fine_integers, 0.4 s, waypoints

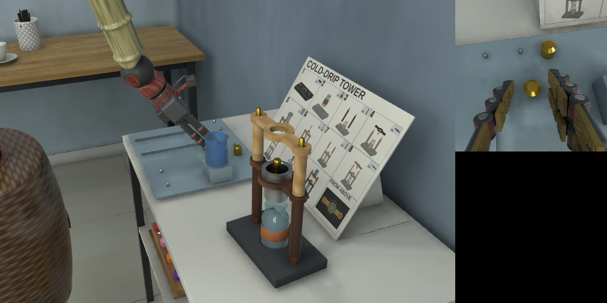R 628 141 54, 60 -16 -78, -26 -97 0, 45. Base. Camera 83 -908 664, 44 76 -48, 86 -51 -2
62775,14088,5353,28627,-3790,9991,4546,0,0,0

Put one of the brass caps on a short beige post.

63516,13855,4334,28657,-3800,9993,3345,3,-5,-1
